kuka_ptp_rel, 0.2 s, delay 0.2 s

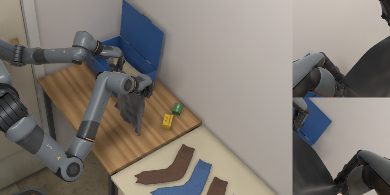R joints 21 27 -13 119 22 -78 14, 615 -186 1112, 26 3 -97, 92 29 25, 0, tips 15 37 124, 24 50 125, 6 51 126, -13 48 121. L joints 33 24 -38 109 11 -74 46, 619 18 1084, 22 -15 -96, -95 19 -24, 0, tips 16 -39 124, 24 -50 125, 6 -48 125, -13 -47 121. Torso joints 761. Base. Camera -67 -1134 2242, 42 57 -70, 84 -54 7

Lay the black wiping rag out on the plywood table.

R: PTP_REL {A1 -0.56, A2 -0.83, A3 -0.42, A4 -0.65, A5 -1.91, A6 0.79, A7 1.62}
L: PTP_REL {A1 0.76, A2 0.04, A3 -0.62, A4 -0.14, A5 -0.89, A6 -1.23, A7 -0.23}
